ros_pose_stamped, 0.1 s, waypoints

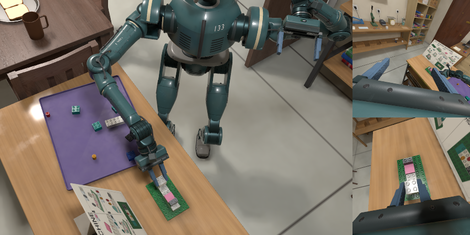R 652 -83 64, 50 43 -75, 65 -76 -1, 30. L 327 312 466, 93 -5 -36, -4 -100 2, 110. Base. Camera 1192 -32 1264, -57 -2 -82, -12 99 6
right_pose: {position: {x: 0.6522, y: -0.0827, z: 0.0638}, orientation: {x: -0.879, y: -0.320, z: -0.330, w: 0.125}}
right_gripper: {position: 0.0303}
left_pose: {position: {x: 0.3274, y: 0.3117, z: 0.4656}, orientation: {x: 0.825, y: -0.012, z: 0.565, w: 0.019}}
left_gripper: {position: 0.1100}
base: {forward: 0.0000, left: 0.0000, turn_left: 0.000}

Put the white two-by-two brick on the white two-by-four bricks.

right_pose: {position: {x: 0.6519, y: -0.0832, z: 0.0628}, orientation: {x: -0.879, y: -0.320, z: -0.330, w: 0.125}}
right_gripper: {position: 0.0002}
left_pose: {position: {x: 0.3275, y: 0.3121, z: 0.4647}, orientation: {x: 0.825, y: -0.012, z: 0.565, w: 0.019}}
base: {forward: -0.0001, left: 0.0001, turn_left: 0.000}
